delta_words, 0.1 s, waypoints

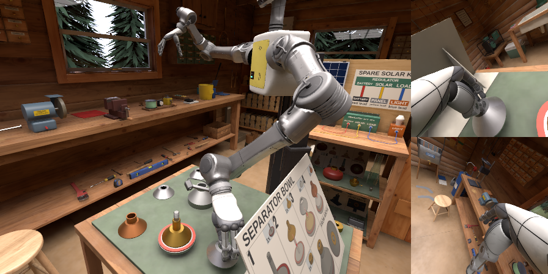R -209 -44 1362, -1 100 0, -99 -1 -12, 104, tips 9 -10 133, 25 112 135, 7 113 135, -11 113 131. L 64 465 417, 8 96 -27, -27 28 92, 5, tips 17 -39 134, 25 -61 135, 6 -60 135, -11 -56 131. Base. Camera 525, 1 33 94, 100 -2 0

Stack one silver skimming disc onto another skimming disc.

R right 0 tipaway 0 L right 10 up 20 away 70 tipnear 3 cw 11 tipright 1 close 5t500491497i500503499m500503499r500499500 B501500499
